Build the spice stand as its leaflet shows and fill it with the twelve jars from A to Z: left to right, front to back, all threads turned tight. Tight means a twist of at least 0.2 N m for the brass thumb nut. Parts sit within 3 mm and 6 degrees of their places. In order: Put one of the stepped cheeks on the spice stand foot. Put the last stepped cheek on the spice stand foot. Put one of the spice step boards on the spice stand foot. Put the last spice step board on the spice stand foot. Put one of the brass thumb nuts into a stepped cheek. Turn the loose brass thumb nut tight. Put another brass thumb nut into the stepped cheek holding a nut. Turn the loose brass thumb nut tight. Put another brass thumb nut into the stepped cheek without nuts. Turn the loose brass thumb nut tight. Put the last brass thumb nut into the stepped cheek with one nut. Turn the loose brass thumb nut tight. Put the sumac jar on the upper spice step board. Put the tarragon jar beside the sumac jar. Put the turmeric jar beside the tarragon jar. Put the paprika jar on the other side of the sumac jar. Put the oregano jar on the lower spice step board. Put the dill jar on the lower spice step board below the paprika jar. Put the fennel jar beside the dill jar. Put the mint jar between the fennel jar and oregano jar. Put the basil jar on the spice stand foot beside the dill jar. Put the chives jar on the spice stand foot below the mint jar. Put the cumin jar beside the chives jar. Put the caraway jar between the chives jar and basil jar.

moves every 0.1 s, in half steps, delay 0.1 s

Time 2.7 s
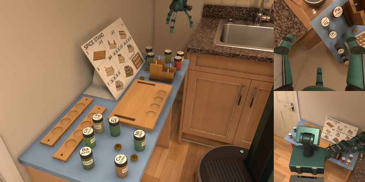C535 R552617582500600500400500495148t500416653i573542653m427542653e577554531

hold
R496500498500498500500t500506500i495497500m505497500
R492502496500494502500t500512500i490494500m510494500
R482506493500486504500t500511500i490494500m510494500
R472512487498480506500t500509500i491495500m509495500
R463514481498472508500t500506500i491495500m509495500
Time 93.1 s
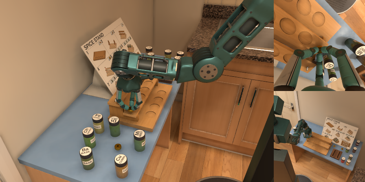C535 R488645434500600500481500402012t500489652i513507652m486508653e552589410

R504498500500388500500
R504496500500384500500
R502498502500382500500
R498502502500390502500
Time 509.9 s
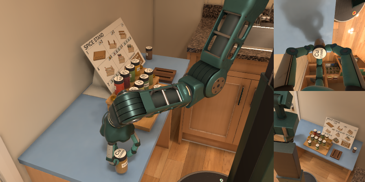C535 R483641372500600500561500421037t500474652i523514652m477513652e548591396

R527452576502512500500t500511496i486492494m514492494
R535466593500512500500
R538476605500514500500
R538480607500514500500
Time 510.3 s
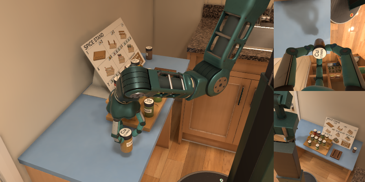C535 R489632388500600500554500416036t500474652i523513653m477513652e555596404

R538482607502516498500
R538484607502514498500
R538484607502514500500
R538482607502514500500
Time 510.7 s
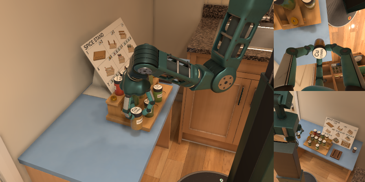C535 R496629407500600500546499411036t500474652i523513653m477513652e561598410

R538482607502516500500
R536482607502516500500
R538484607502516500500
R536484607502514500500
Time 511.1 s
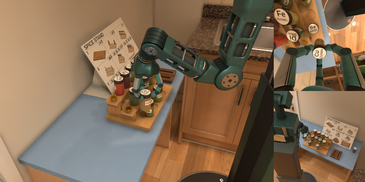C535 R505625432500600499535500406036t500474652i523513653m477513652e570599416

R538484607502514500500
R536482607502514500500
R536482607502514500500
R536482607502516500500
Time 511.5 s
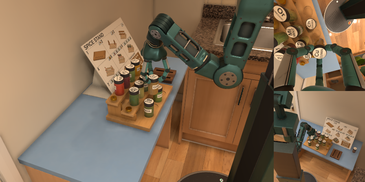C535 R513622451500600499526500404036t500474652i523513653m477513652e571599418

R536488605502514500500
R533498599502514500500
R525520580502510500500
R517542557502508500500
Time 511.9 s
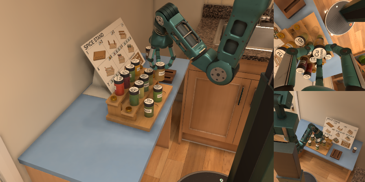C535 R522620474500600500515500401036t500474652i523513653m477513652e568599424

R509560529
R503570510
R500572500
R498566498
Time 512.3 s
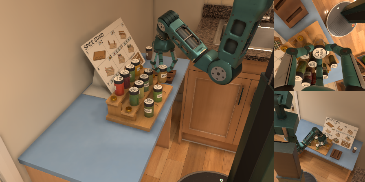C535 R524631480500600500513500401036t500474652i523513653m477513652e571599422

R498550498500500500500
R500532500
R500516500
hold
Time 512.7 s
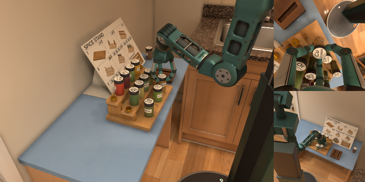C535 R523642480500600500513500401036t500474652i523513653m477513652e574599420

hold
hold
R500498500i486491494m513492495
hold
hold
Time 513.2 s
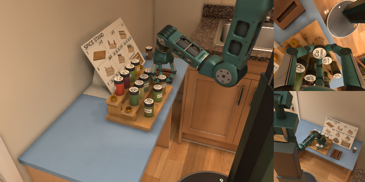C535 R523642480500600500513500401036t500474652i523513653m477513652e574599420

R500506500
R500512500500500498500
R500516500
R498516500500500498500i486491493m513491494
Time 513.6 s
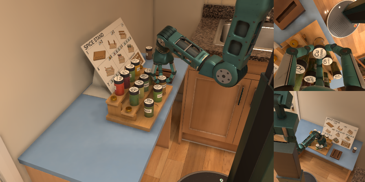C535 R523644480501600500513500401036t500474652i523513653m477513652e574599419

R500516500i486491493m513491494
R500512502i486491493m513491494
R502508500i487491494m513491494
Ri487491494m513491494
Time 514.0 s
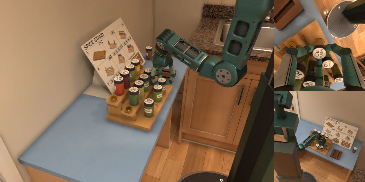C535 R523647480502600500513499401036t500474652i523513652m477513652e574599420

Ri487491494m513491494
Ri487491494m513491494
Ri487491494m513491494
Ri487491494m513491494
Ri487491494m513491494
Ri487491494m513491494
Rt500509497i490493496m510493496
Rt500503499i497498499m503498499
Rt500499500i501500500m499500500
Rt500499500m499501500
R500498500t500498500i501501500m499501500
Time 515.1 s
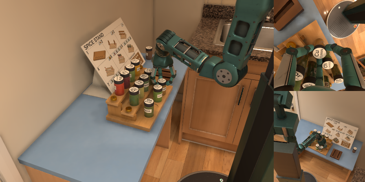C535 R523647480502600500513499401039t500472653i525514653m476514653e574599419

R500486500t500498500i502501500m498501500
R500474500t500495500i504502500m496502500
R498464500t500496500
R498464496
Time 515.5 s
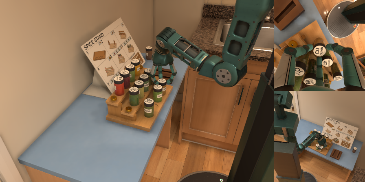C535 R523643480501600500513500401047t500468653i528516653m472516653e573599420

R494470480498494500500
R488482459498488500500
R482492431500480500500
R476498410500474500500
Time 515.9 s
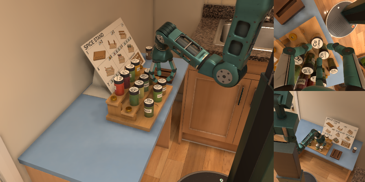C535 R521638474501600499518499402049t500467653i529517653m471517653e574599419

R470500396500470500500
R468502392498468500500
R468504388498468500500
R468504388498468502500
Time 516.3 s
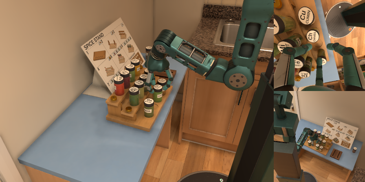C535 R514638451502600501541500409050t500467653i529517653m471517653e581599415

R468504388498468502500
R466504389498468502500
R466504389498468500500
R466504391498468500500
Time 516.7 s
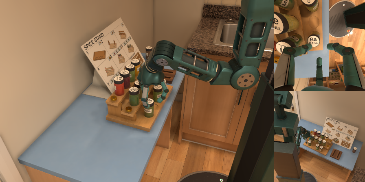C535 R507639428501600501561501421050t500467653i529517653m471517653e581599416

R468504396496470500500
R471502406496472500500
R477502424498478500500
R482502439498482500500
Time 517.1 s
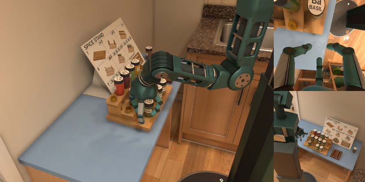C535 R502640411501600501574500433050t500467653i529517653m471517653e577599415

R488502459498488500500
R492500475498492500500
hold
hold
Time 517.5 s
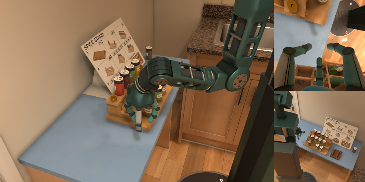C535 R499640403500600500579500439050t500467653i529517653m471517653e573599414

R500500500
hold
hold
B498500497
B491500489
